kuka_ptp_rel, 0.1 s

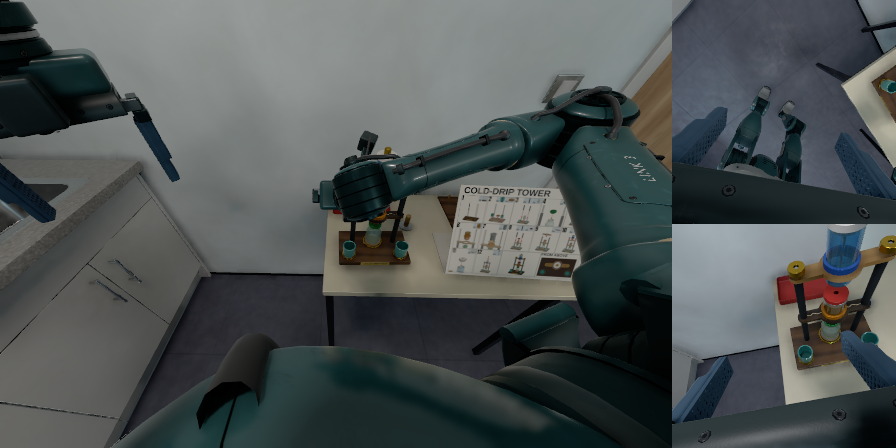R joints 98 42 -101 133 44 -97 109, 460 -171 365, 73 -22 -65, -30 -95 -2, 110. L joints 121 40 -89 104 -61 104 -93, 389 152 515, 0 0 -100, 33 -94 0, 110. Torso joints 476. Base. Head -18 45. Camera 106 -25 666, 67 -22 -71, -32 -95 0

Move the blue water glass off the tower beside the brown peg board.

R: PTP_REL {A1 0.64, A2 -0.50, A3 -0.76, A4 0.27, A5 0.96, A6 -1.48, A7 2.29}
